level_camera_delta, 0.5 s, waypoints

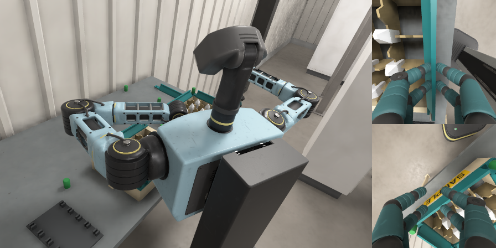R 323 609 1040, 0 100 0, -96 0 -27, 24, tips 19 -20 131, 19 20 131, -19 19 131, -19 -19 131. L 41 661 682, -3 100 1, 84 3 -54, 3, tips 19 9 131, 19 -10 131, -19 -10 132, -19 9 131. Base. Camera 760, 10 57 81, 99 -17 0

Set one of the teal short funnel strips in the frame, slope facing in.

R501501502500500500501t500500500i500500500m500501500r500499500 L496476505500494500514t500507501i500494499m500493499r500507500 B500500500
